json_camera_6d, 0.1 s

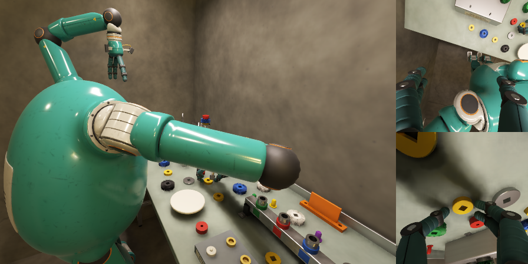R 49 205 846, -12 72 69, -99 -15 -2, 45, tips 0 -32 145, 12 30 146, -12 30 146. L -361 -249 869, -3 95 32, 66 26 -70, 126, tips 0 75 145, 12 -74 147, -12 -74 147. Base. Camera 489, 3 -94 -33
{"right": {"position": [0.049, 0.205, 0.846], "rotation": [-0.089, 0.683, -0.725, -0.989, -0.147, -0.017], "gripper": 0.045, "thumb": [0.000, -0.032, 0.145], "index": [0.012, 0.030, 0.146], "middle": [-0.012, 0.030, 0.146]}, "left": {"position": [-0.361, -0.249, 0.869], "rotation": [0.748, -0.192, 0.635, 0.663, 0.264, -0.701], "gripper": 0.126, "thumb": [0.000, 0.075, 0.145], "index": [0.012, -0.074, 0.147], "middle": [-0.012, -0.074, 0.147]}, "base": [0.000, 0.000, 0.000]}

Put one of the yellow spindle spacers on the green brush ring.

{"right": {"position": [0.048, 0.209, 0.847], "rotation": [-0.073, 0.682, -0.727, -0.987, -0.157, -0.048], "gripper": 0.034, "thumb": [0.000, -0.029, 0.145], "index": [0.012, 0.028, 0.146], "middle": [-0.012, 0.028, 0.146]}, "left": {"position": [-0.361, -0.249, 0.869], "rotation": [0.748, -0.192, 0.635, 0.663, 0.264, -0.701], "gripper": 0.126, "thumb": [0.000, 0.075, 0.145], "index": [0.012, -0.074, 0.147], "middle": [-0.012, -0.074, 0.147]}, "base": [0.000, 0.000, 0.000]}
